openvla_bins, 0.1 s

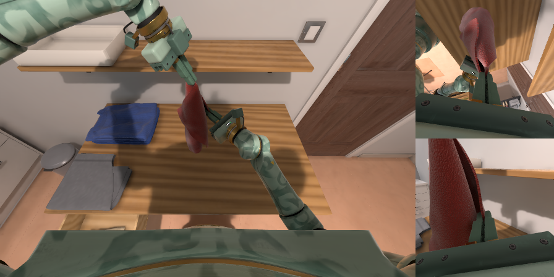R 3 -96 549, -64 -58 50, 74 -65 18, 3. L -46 -161 404, 44 48 76, 45 -85 27, 3. Base. Head 0 54. Camera 1474, 0 -58 -81

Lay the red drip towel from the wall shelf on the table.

130 126 124 124 129 124 0 127 128 128 128 128 128 1 128 128 128 128 128
